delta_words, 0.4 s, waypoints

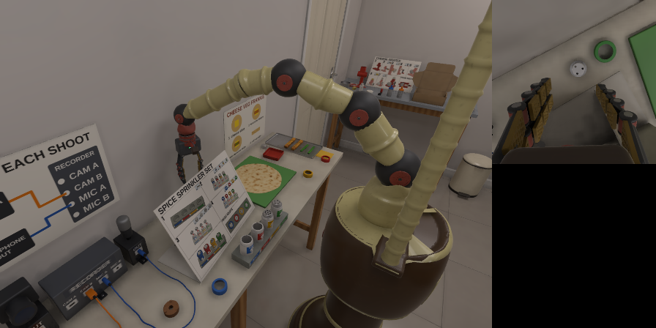R -227 675 941, -1 100 0, 85 1 53, 66. Base. Camera 1695, 1 55 84, 100 -1 0

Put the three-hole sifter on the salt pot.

R right 7 down 57 away 9 cw 31 B500500500
